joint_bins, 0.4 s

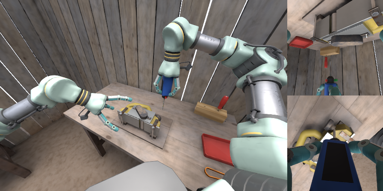R joints 120 52 -93 105 -113 130 49, 435 -277 301, -1 2 -100, -76 65 2, 40, tips 0 -29 145, 26 16 146, -22 12 145. L joints 82 30 -67 110 -103 78 86, 455 -39 225, 0 -70 -71, 86 36 -35, 142, tips 0 82 147, 71 -41 147, -71 -41 147. Torso joints 331. Base. Head -21 36. Camera 107 -33 561, 75 -29 -59, -36 -93 0

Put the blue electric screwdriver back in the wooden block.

135 162 105 112 107 133 101 46 128 128 128 128 128 128 128 128 128 128 128 128 128 128 128 128 255 128 128 128 128 128 128 128 128 128 128 128 128 128 128 128
